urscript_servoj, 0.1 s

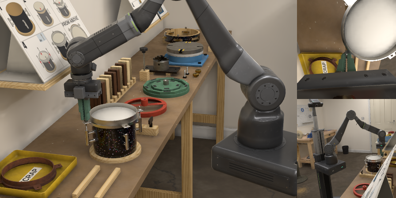R joints -42 45 72 0 63 104, 526 328 995, 0 -1 -100, -89 -47 1, 4. Torso joints 509. Base. Camera -594 1350 1618, 60 -72 -36, -78 -63 -3
servoj([-0.7280, 0.7849, 1.2623, -0.0019, 1.0988, 1.8159])
rq_move(245)
set_torso([0.509])
set_base([0.000, 0.000, 0.0000])

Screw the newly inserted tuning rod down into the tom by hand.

servoj([-0.7267, 0.7862, 1.2594, -0.0014, 1.1003, 1.9098])
rq_move(210)
set_base([0.000, 0.000, 0.0001])
